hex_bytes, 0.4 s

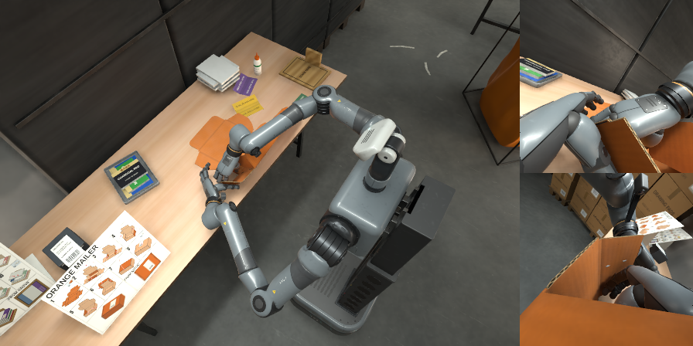R -173 1278 752, -2 99 15, -64 11 -76, 51, tips 17 12 124, 26 77 124, 6 82 125, -16 82 121. L -201 1245 737, 51 38 77, 82 7 -57, 96, tips 14 33 111, 31 -122 112, 6 -124 114, -20 -123 110. Base. Camera 2237, -3 86 51, 100 4 0

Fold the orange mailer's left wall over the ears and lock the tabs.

8027FF80F80D7FB7FA6B080080080080283A8048008008008008008007EF83D86D9A99156E10008118247D58047D77E18007D87D77FE7E37E9800800800
